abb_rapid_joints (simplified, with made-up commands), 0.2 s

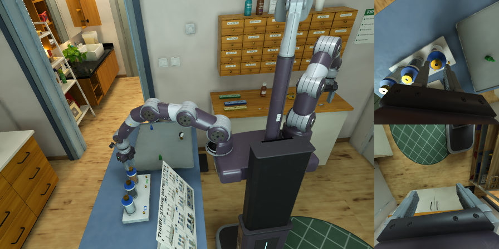R joints 48 9 16 104 1 51 -49, 298 -420 427, 0 0 -100, 0 100 0, 94. L joints 72 63 10 65 0 42 157, 215 705 177, 0 0 -100, 76 -65 0, 36. Torso joints 934. Base. Camera -720 404 1111, 81 -5 -59, -10 -99 -6
T_ROB_R: MoveAbsJ [48.0,9.1,16.1,104.3,1.0,51.4,-48.6], v10, fine, tool0;
T_ROB_R: g_MoveTo 94.0;
T_ROB_L: MoveAbsJ [72.5,62.5,9.8,64.5,-0.4,42.2,157.5], v10, fine, tool0;
T_ROB_L: g_MoveTo 35.5;
Set_torso [934.4];
Set_base [0.0,0.0,0.0];

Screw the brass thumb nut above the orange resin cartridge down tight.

T_ROB_L: MoveAbsJ [72.5,64.9,10.0,62.9,-0.4,41.1,157.4], v100, fine, tool0;
Set_base [0.2,-0.2,0.0];
